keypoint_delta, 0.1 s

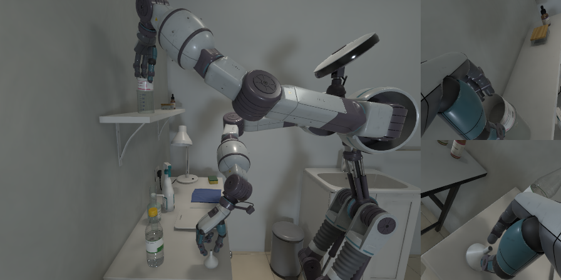R 2 539 653, 0 100 0, -95 0 -32, 12, tips 21 35 153, 24 80 154, 8 54 93. L -264 -103 846, -10 99 14, 61 17 -77, 55, tips 23 -19 153, 29 -95 154, 6 -95 154. Camera 1396, 0 19 98, 100 0 0

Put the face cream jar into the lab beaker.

R500500500504501501495501499t500500500i500501500m500500500 L485503518510493486527514466t500485498i500510499m500505499
